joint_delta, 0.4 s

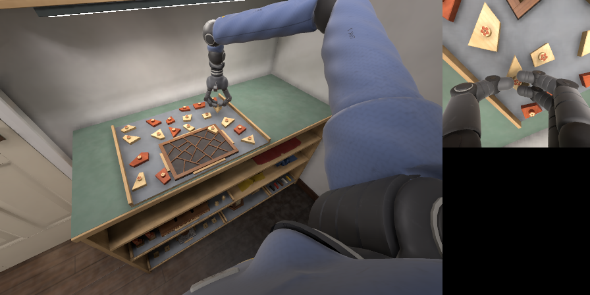R joints 112 46 -125 84 -73 16 76, 856 -457 896, 1 0 -100, 64 77 0, 4, tips 0 -15 158, 15 10 160, -15 12 161. Torso joints 619. Base. Camera 126 -49 1434, 59 -35 -73, -51 -86 0

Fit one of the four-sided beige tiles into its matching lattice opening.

R507479527610505477604498t500501500i500499499m500498499 B500500500
